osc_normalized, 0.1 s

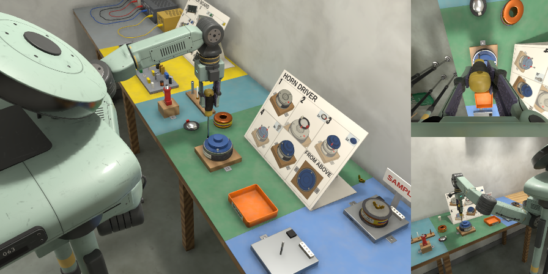R 704 217 231, 0 1 -100, 94 -33 0, 31. Base. Camera -5 -594 924, 51 60 -62, 76 -65 0

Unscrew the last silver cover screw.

[0.001, 0.003, 0.000, 0.006, -0.001, 0.355, 1.00, 0.000, 0.000, 0.000]
